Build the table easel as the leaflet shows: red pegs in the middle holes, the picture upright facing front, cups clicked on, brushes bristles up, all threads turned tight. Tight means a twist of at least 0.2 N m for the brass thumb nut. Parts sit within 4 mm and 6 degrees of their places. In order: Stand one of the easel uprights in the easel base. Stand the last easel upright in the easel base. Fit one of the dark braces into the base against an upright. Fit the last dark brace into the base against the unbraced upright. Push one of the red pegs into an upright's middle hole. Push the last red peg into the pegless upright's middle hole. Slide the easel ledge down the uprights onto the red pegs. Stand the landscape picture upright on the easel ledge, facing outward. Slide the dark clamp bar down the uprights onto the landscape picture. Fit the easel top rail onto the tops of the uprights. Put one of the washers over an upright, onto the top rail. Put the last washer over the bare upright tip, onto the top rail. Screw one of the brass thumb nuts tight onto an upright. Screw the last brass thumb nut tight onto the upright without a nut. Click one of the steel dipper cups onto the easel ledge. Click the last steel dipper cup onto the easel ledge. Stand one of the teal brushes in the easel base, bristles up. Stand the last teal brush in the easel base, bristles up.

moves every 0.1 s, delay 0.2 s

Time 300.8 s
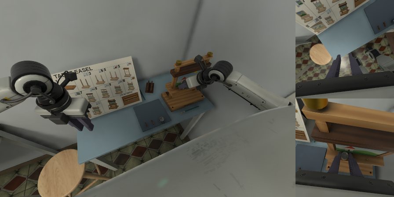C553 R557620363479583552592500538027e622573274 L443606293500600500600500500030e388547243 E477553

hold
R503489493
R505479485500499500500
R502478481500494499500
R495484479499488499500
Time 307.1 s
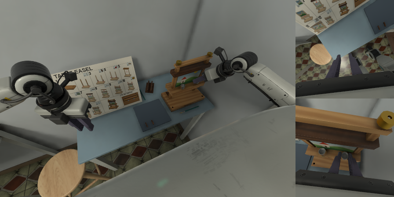C553 R578616371479583551592500538026e627569270 L443607293500600500600500500030e388547243 E477553

R500507499
R500505499
R500503500
R500503500
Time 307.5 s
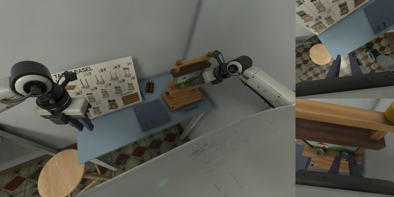C553 R578619372478582552592500538026e626571269 L443607293500600500600500500030e388547243 E477553

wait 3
R500506499
R500510499
R500513499
R500515499
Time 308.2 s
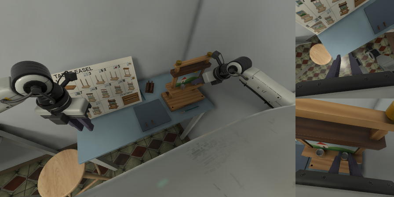C553 R578620372478582553592500538026e626571269 L443607293500600500600500500030e388547244 E477553

R500511499
R500506500
R500501500
R500497500
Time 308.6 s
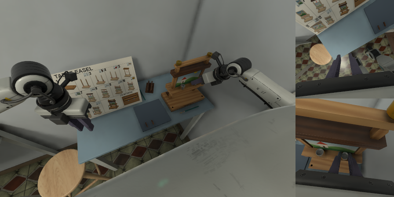C553 R578620372478582553592500538026e626571269 L443607293500600500600500500030e388547244 E477553

R500496500
hold
hold
R500499500e498503500
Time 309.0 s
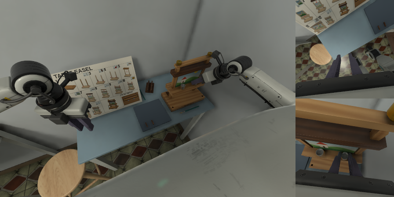C553 R578619372478583552592500538026e626570269 L443606293500600500600500500030e388547243 E477553

R500500500500500500513
hold
hold
hold
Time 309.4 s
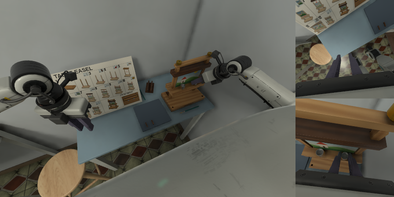C553 R578619372479583552592500538026e625571270 L443606293500600500600500500030e388547243 E477553

hold
hold
hold
R500501500
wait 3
